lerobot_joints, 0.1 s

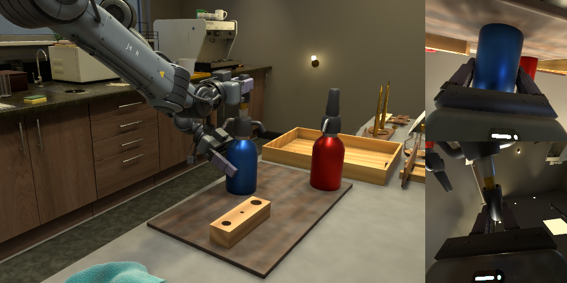R joints -11 21 -51 86 3 31 6, 326 49 306, 62 78 6, -78 62 0, 29. L joints -13 -2 -2 51 -32 14 -31, 329 57 82, 69 -55 -47, 63 78 0, 86. Torso joints 747. Base. Camera 181 -857 432, 7 95 -29, 100 -8 0
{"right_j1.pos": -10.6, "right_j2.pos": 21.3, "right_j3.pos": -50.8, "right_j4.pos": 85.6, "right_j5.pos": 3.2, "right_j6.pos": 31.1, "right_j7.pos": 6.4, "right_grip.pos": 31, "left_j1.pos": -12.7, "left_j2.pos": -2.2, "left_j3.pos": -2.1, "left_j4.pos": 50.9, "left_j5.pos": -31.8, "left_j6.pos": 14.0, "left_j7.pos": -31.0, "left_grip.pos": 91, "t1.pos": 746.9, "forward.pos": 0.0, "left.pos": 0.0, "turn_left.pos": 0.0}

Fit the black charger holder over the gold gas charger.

{"right_j1.pos": -9.9, "right_j2.pos": 20.1, "right_j3.pos": -51.0, "right_j4.pos": 82.1, "right_j5.pos": 3.0, "right_j6.pos": 32.9, "right_j7.pos": 6.3, "right_grip.pos": 1, "left_j1.pos": -12.5, "left_j2.pos": -2.2, "left_j3.pos": -2.2, "left_j4.pos": 50.6, "left_j5.pos": -31.8, "left_j6.pos": 14.5, "left_j7.pos": -31.2, "left_grip.pos": 83, "t1.pos": 747.0, "forward.pos": 0.0, "left.pos": 0.0, "turn_left.pos": 0.0}
